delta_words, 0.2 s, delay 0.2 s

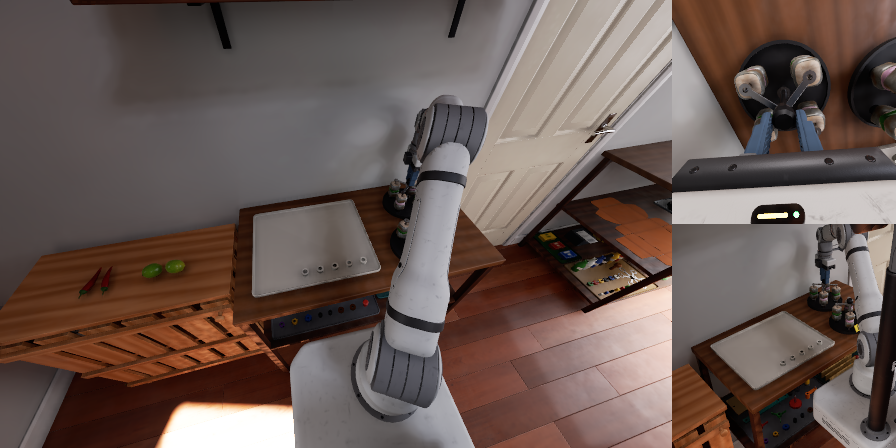R 290 533 711, 0 100 0, 4 0 -100, 29. Base. Camera 1527, 0 74 67, 100 0 0

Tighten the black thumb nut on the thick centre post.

R right 1 away 1 cw 58 close 29 B500500500
